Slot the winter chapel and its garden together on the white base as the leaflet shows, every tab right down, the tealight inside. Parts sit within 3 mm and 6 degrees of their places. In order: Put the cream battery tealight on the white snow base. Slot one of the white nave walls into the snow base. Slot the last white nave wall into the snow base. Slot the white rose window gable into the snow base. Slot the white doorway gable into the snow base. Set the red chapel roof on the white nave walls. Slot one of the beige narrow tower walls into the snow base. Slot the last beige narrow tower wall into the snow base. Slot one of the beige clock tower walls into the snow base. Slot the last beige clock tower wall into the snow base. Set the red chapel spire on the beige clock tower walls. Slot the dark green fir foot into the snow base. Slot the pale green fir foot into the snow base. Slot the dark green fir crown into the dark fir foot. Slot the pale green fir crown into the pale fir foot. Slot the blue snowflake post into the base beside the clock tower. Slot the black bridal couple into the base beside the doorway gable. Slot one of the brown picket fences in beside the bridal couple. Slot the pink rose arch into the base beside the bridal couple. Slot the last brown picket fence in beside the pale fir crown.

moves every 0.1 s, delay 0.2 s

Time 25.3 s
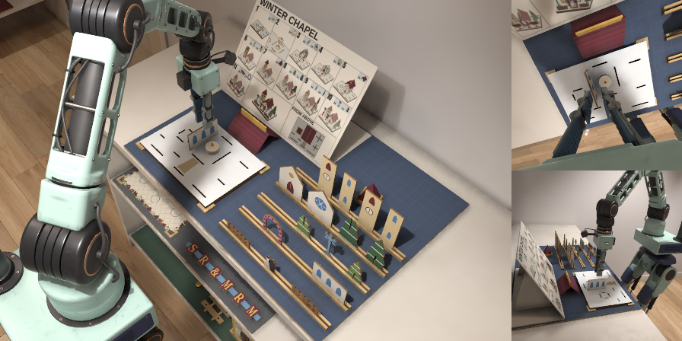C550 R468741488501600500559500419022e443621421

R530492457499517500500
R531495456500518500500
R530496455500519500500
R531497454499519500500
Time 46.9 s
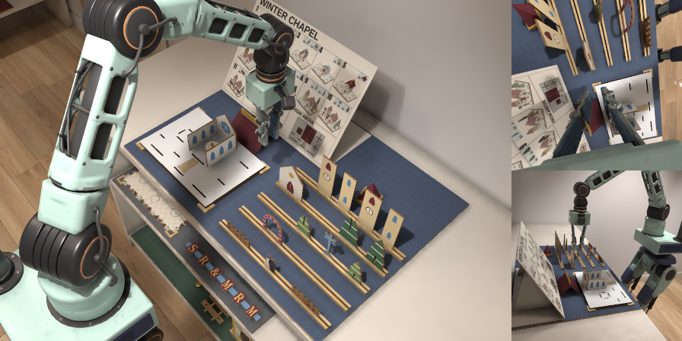C550 R511733463499600500426500433022e454619414

R518506482
R511505488
R505503494
hold
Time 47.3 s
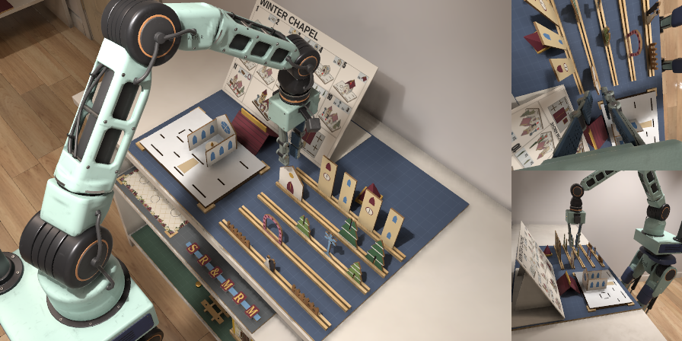C550 R521736453499600500425499433022e459620412

hold
hold
R501506500
R501512500
R500517500500501500500
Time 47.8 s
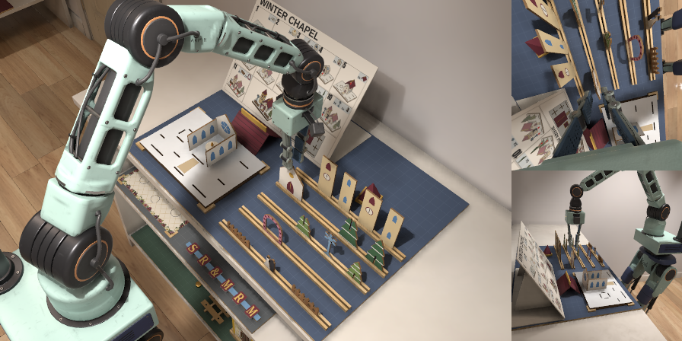C550 R521737452500600500425500433022e459621413

R500517500
R500512500
R500508500
hold
